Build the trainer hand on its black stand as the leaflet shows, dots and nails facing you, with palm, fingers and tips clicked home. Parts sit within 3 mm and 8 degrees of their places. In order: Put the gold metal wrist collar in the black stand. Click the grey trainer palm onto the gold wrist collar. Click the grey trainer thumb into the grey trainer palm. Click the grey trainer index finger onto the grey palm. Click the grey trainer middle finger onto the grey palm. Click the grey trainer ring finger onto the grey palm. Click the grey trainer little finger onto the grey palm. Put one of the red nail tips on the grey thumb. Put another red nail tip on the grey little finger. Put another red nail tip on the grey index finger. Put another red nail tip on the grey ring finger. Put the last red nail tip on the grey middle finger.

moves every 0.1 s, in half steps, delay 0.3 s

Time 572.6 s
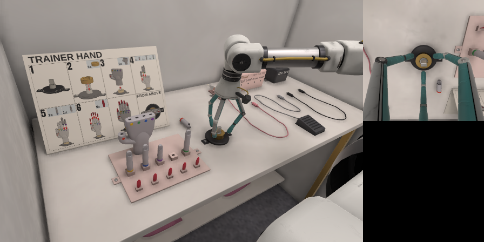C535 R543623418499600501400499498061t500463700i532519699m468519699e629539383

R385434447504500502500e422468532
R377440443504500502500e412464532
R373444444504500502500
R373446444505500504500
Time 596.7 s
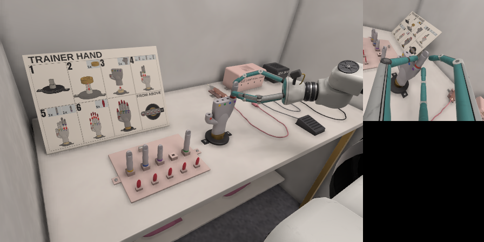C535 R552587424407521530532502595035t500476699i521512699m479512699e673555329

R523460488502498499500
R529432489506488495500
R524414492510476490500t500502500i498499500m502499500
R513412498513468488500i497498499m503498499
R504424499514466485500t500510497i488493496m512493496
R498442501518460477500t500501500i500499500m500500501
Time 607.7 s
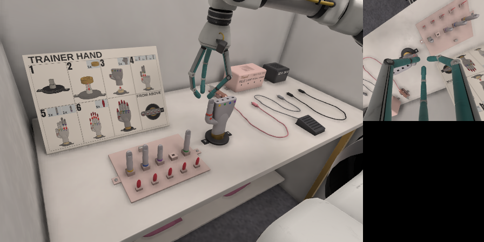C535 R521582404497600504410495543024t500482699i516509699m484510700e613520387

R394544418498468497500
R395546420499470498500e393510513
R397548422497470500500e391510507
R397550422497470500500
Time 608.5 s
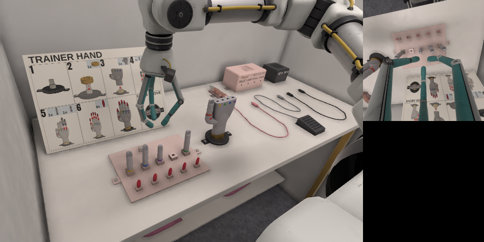C535 R487594379500600501401499513026t500481699i517510699m483510700e578519393

R474548477
R490530490
R496512495
hold
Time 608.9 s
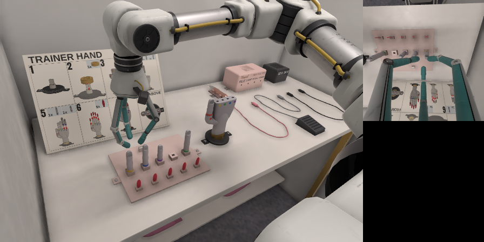C535 R474604369501600500400501499026t500481699i517510699m483510700e562524392

hold
hold
R500498497
hold
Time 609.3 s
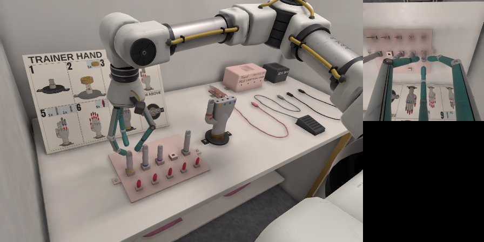C535 R473608368500600500400500499026t500481699i517510699m483510700e561526392

hold
R499512496500498500500
R498524497e496508501
R499538496
R499542498t500502500i498499500m502498500
R500536497t500504500i496498500m504497500
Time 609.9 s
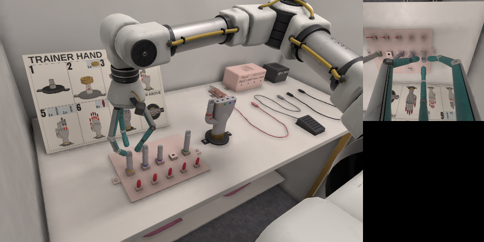C535 R473609368500600500400500498026t500481699i517510699m483510700e561526392

R500526497t500504500m504498500
Rt500504500i496498500m505498500
Rt500504500i496498500m505498500
Rt500504500i500500501m501500500
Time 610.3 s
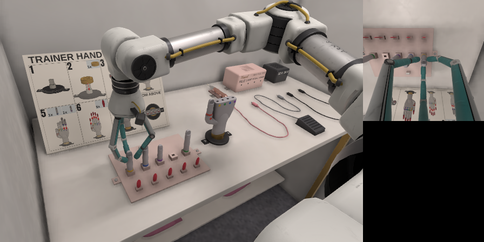C535 R473615368500600500400500498020t500484699i514508699m486508700e560529393

Rt500503499i495497498m505497498
Rt500510496i485491493m515491493
Rt500517492i476486488m524485488
Rt500519492i474485488m526485488
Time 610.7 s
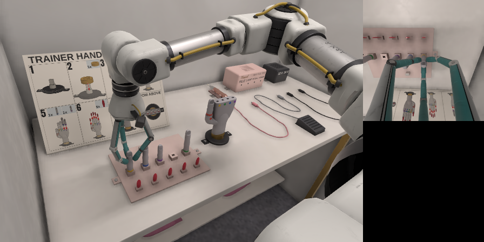C535 R473616368500600500400500498015t500487700i513508700m488508700e560530393

hold
Rt500517494
hold
Ri474486488
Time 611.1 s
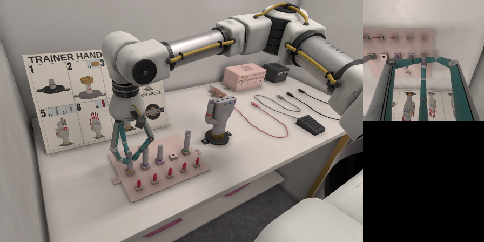C535 R473617368500600500400500498011t500489698i511506699m489506699e560530393

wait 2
R499482498m526487488
R500464497
R508438497
R521418495
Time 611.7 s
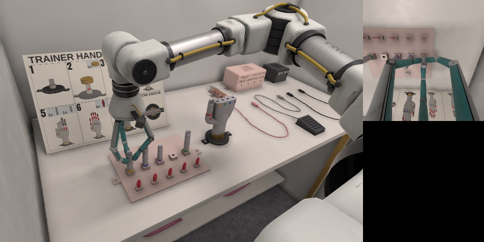C535 R473617368500600500400500498011t500489698i511507699m489506699e560530393

R545400494
R570392491499498498500m527488488e570444499
R589388493e589442497
R596390497
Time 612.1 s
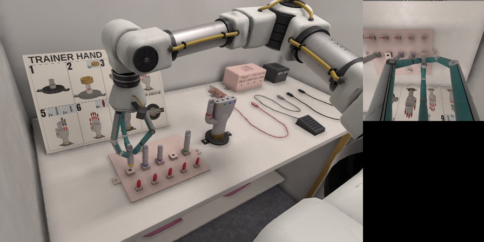C535 R474609368500600500400500498011t500489698i511507699m489506699e562526392

R601396511
R606406527500500500500
R608420548
R608432565e622494484
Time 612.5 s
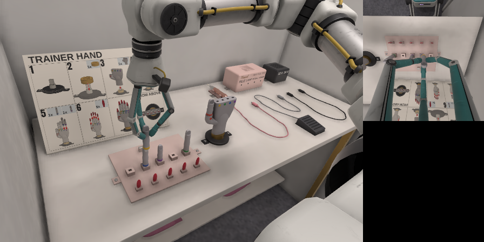C535 R486592368499600500400499497011t500489698i511507699m489506699e575517392

R603446581
R599458593500498497500
R595468601
R593474608
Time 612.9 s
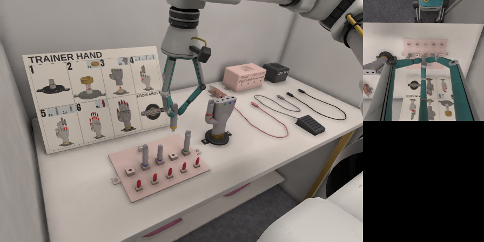C535 R504578374498600500400498497011t500489698i511507699m489506699e594514390

R592480611e576528482
R588484609500500500500t500516494i473486488m527489488e568522481
R579492599
R564500585
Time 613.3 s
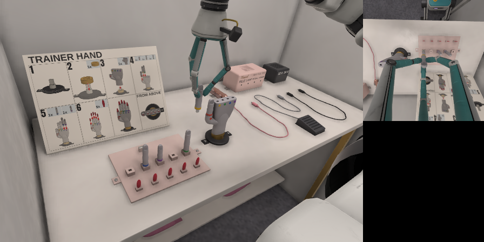C535 R520572391499600500400499496011t500489698i511507699m489506699e610517388

R545518566
R527532547
R513530528
hold
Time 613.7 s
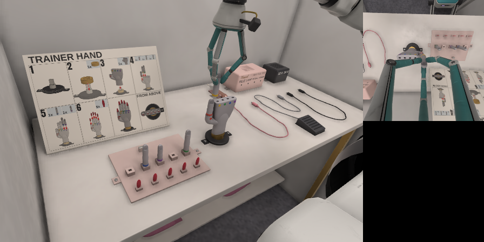C535 R533571407498600499400498496012t500489698i511507699m490507699e620520385

hold
hold
Ri473487487m527488488
hold
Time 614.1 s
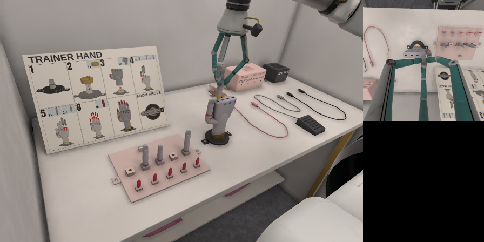C535 R536575414499600499400499496012t500489698i511507699m490507699e621523385

hold
R500500497501498502500
R500504497501498504500
R500510497
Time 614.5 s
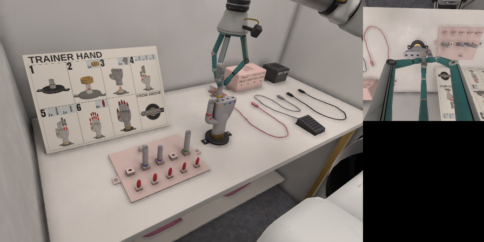C535 R536576414499600499400499496012t500489698i511507699m490507699e622523385

R500516497
R499518498
R499518498
R499518496
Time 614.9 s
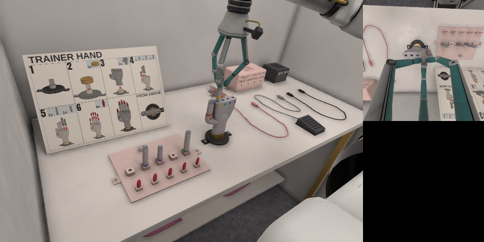C535 R536577414497600500400497495012t500489698i511507699m490507699e623524384

R499518496
R499518496
R499522498
R499524498t500515495m527489488
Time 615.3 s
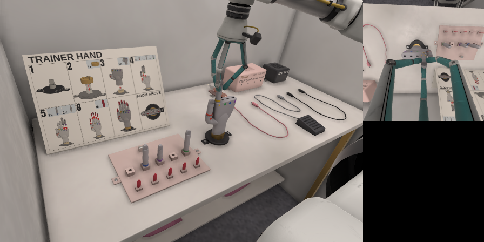C535 R536580414497600500400497495011t500489698i511507699m490507699e623526384

hold
R499514498t500517494i475485489m524485489
R499506498
R500498497
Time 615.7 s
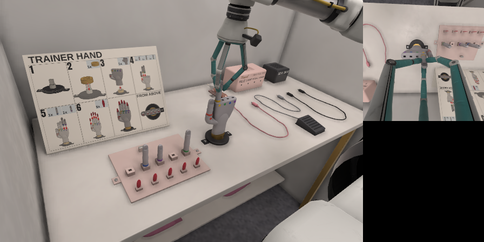C535 R536581414496600500400496495011t500489697i511507698m490507698e624526385

R500492497
R500490497
hold
hold
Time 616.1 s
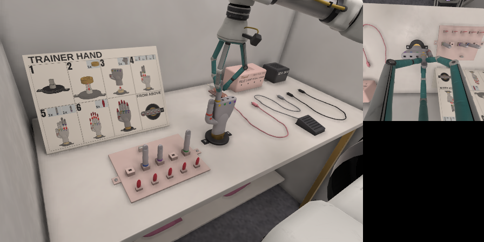C535 R536580414497600500400497495011t500489698i511507698m489506698e623526385

hold
hold
R498494497
hold
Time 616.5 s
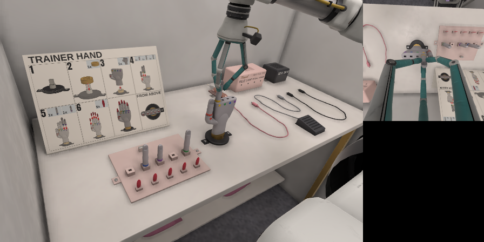C535 R537580414497600499400497495011t500489698i512507699m489506699e623526385

hold
R498498497t500509497i487493495m513493495
R498500497t500501500i500501500m500501500
R499502496t500499500i501501500m499501500
Rt500499500i501501500m499501500
Rt500499500i501501500m499501500
hold
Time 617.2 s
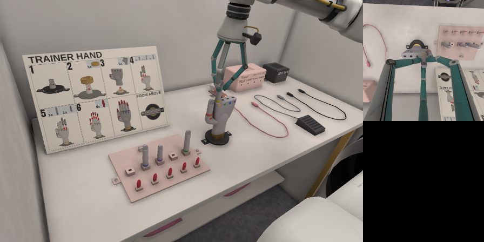C535 R536580414497600500400497495014t500487698i513507699m488506699e623526385

hold
Rt500499499
R498486497
R498466497e498484497
R494442495t500501501
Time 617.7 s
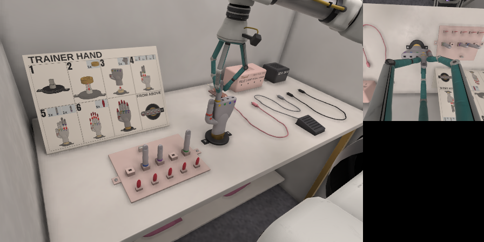C535 R536581414497600500400497495018t500486698i514508699m487508699e623526385

R493424490t500499501i501500500m498501500
R475430476502492499500t500497501i502501500m497502500
R450454452502480499500t500496501
R432492436500468497500
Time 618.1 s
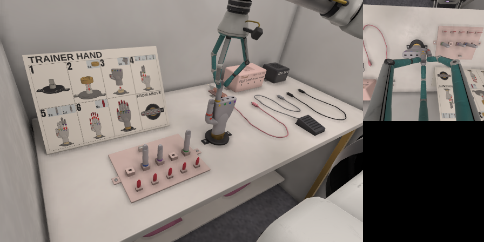C535 R536575414497600500400497495018t500486698i514508699m487508699e623524384

R426530428500460497500e452500520
R432560433500460497500t500499500i501500500m499500500e461512518
R445572444502462499500e470520517
R453580452500464500500e475524513
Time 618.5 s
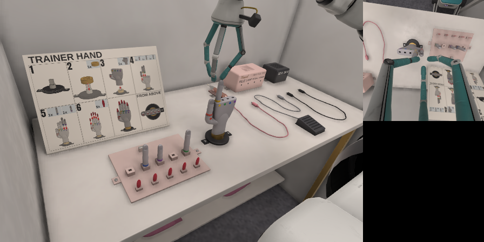C535 R529569407498600500401498484024t500482699i516509699m484509699e617520386

R458586459500462500500
R462594461499466498500
R465604466500472497500
R475606472502480499500
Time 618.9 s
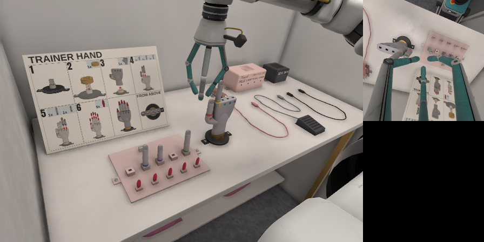C535 R520581399499600500407499463026t500481699i517509699m483509699e611522389

R483598480
R492572489
R498542494
hold
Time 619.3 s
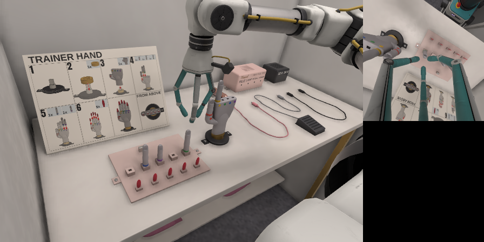C535 R514598394501600500414501449026t500481699i517509699m483509699e606528391

hold
hold
hold
hold
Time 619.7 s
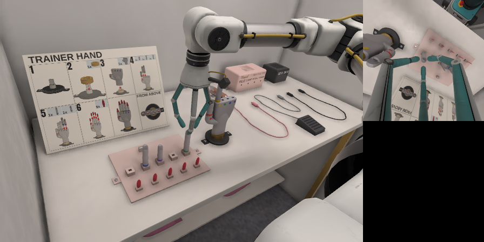C535 R514605393500600500414500448026t500481699i517509699m483509699e605532392

hold
R498510497
R498524497
R499538498e503514500
R499542498t500502500i498499500m502499500
R500536497t500505500i496498500m504498500
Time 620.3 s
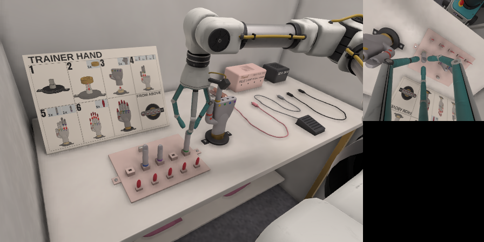C535 R514606393500600500414500448026t500481699i517509699m483509699e606533392

R500524497
R500512497t500505500i496498500m504498500
Rt500504500i496498500m504498500
Rt500501500i500501500m500501500
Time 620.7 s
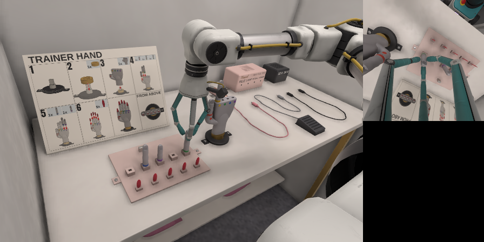C535 R514613393500600500414500448019t500484699i514508699m486508699e605535393

Rt500506497i491495496m509495496
Rt500514494i481489492m518489492
Rt500519492i474485488m525485488
hold
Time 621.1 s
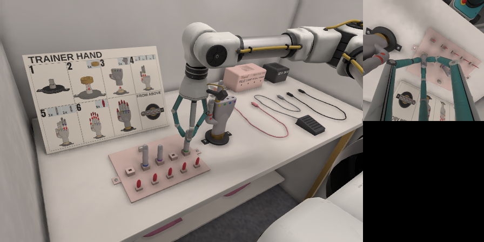C535 R514614393500600501414500448016t500487699i513508699m487508699e605536393

Rm525486489
Rt500517494
hold
hold
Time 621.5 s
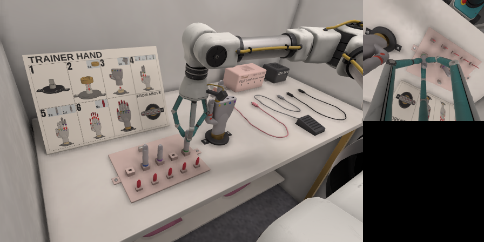C535 R514614393500600500414500448012t500489698i511507699m488506698e605536393

R498484497
R499468498
R504444499
R514428499
R536412506
R560402511498500501500e561464476
R578398515m526487489
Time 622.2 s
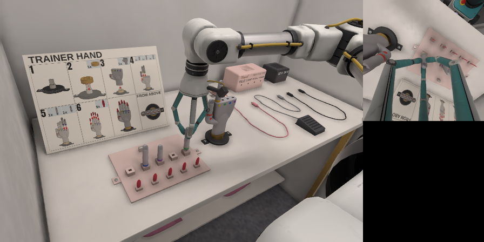C535 R514610393500600500414500448012t500489698i512506699m488506698e606534392

R589398517
R591398520
R589400527
R583398536500500500500
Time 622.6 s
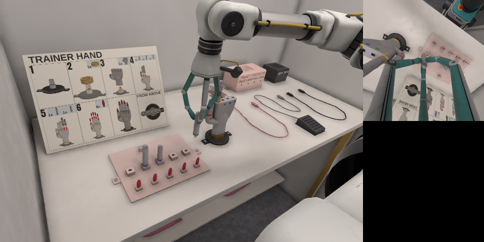C535 R522596395499600500414499449012t500489698i512506699m489506698e614529389

R576400547t500516494i474487488
R562408562
R544422572e509484491
R519460568
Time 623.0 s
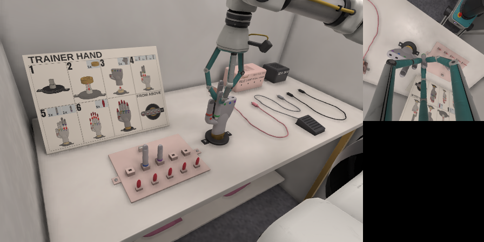C535 R536580400498600500414499449012t500489698i512506699m489507699e625526384

R497494557
R482526540
R475538528
R481530514
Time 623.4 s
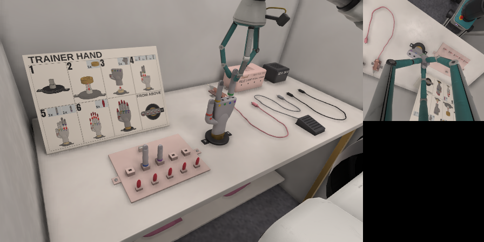C535 R545567411498600500414498449012t500489698i512506699m489507699e628524382

R489516505
hold
R499500498501500502500
hold
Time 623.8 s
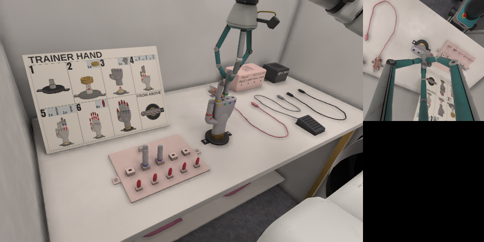C535 R542572417499600499414499449012t500489698i512506699m489507699e624525384

Ri473488488m526487488
hold
hold
R500498497500502503500
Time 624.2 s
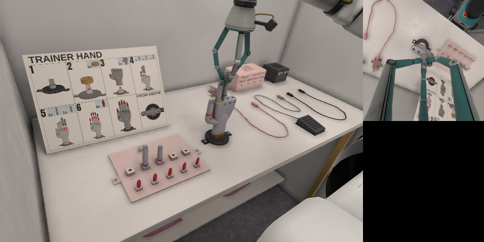C535 R541573417498600500414499449012t500489698i512506699m489507699e624525384

R502502499
R502508499498502504500
R500514497500502503500
R499518496
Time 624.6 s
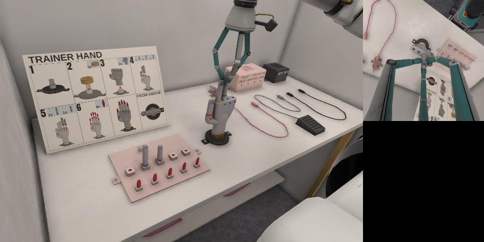C535 R541573417498600500414498449012t500489698i511507699m489507699e625525384

R499520496
R499518496
R500516497
R500516497
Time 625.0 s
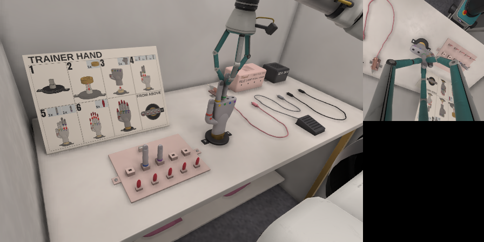C535 R541575417496600499414496450012t500489698i511507699m489507699e626527383

R499520498t500515495m527488488
R499522498
R499522498
R499514498t500517493i476486489m524486489
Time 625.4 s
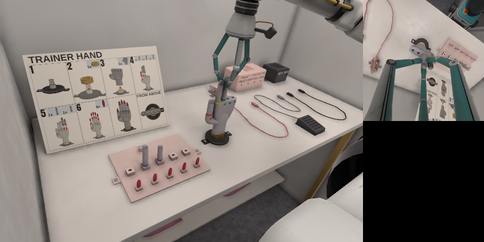C535 R541577417496600500414496450012t500490698i511507698m489507698e626528383

R499506498
R499498498
R499490496
R499490496
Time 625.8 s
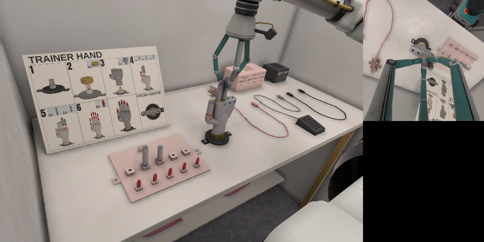C535 R541578417495600500414496450012t500490697i512507698m489507698e627528383

hold
hold
hold
hold
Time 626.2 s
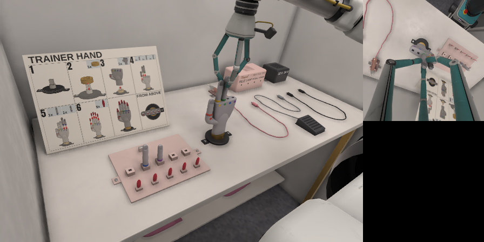C535 R541578417496600499414496450012t500490697i512506698m489506698e626528383

hold
hold
R498496497t500509497i487493495m512493495e500494500
R498500497t500501500i500500501m501500500
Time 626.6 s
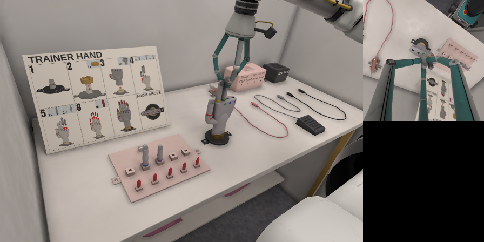C535 R541577417496600499414496450012t500489697i512506698m489506698e626528383

Rt500499500i501500500m499500500
Rt500499500i501501500m499501500
hold
R500500497
Rt500500499i500500499
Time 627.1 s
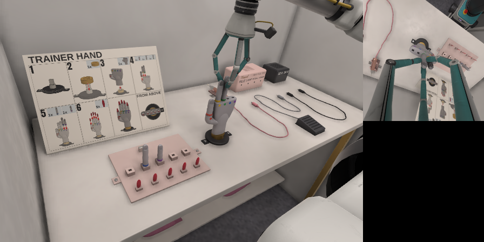C535 R541577417496600500414496450015t500488698i514507699m487507699e626527383

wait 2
R496478495
R495456494
R493432490
R494424482t500499501m499501500
